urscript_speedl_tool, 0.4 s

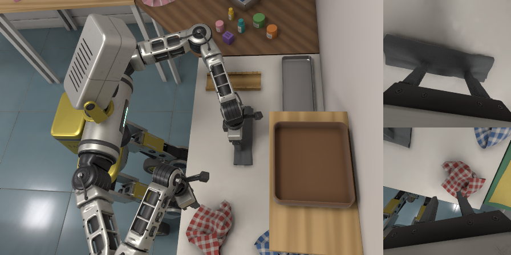R -184 1060 302, 17 99 -2, 39 -9 -92, 45. L -27 1196 569, 7 100 -1, -11 0 -99, 88. Base. Camera 1222, -15 88 46, 98 17 0

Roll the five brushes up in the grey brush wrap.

speedl(in_tool([0.000, 0.000, 0.000, 0.00, 0.00, 0.00]), a=5) # right
rq_move(150) # right
speedl(in_tool([0.039, -0.001, 0.004, 0.00, 0.00, 0.00]), a=5) # left
rq_move(51) # left
set_base([0.000, 0.000, 0.000])
